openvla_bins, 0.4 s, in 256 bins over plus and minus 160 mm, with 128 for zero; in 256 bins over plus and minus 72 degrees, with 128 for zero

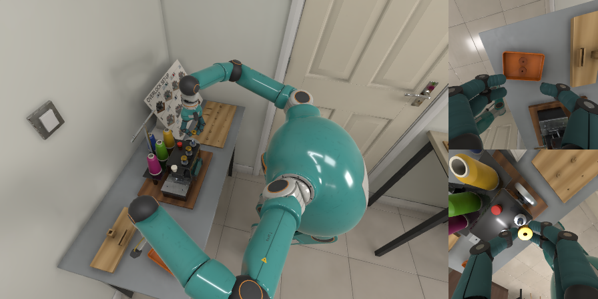R -136 -77 987, -4 65 76, 83 -40 39, 15, tips 0 -15 145, 12 17 147, -12 16 147. L -205 303 720, -5 66 75, -87 -40 30, 50, tips 0 34 131, 12 -33 132, -12 -33 132. Base. Camera 918, 4 -66 -75

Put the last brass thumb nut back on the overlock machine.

126 134 123 128 121 121 0 128 128 128 128 128 128 128 128 128 128 128 128 128 128 128 100 128 128 128 128 128 128 128 128 128 128 128 128
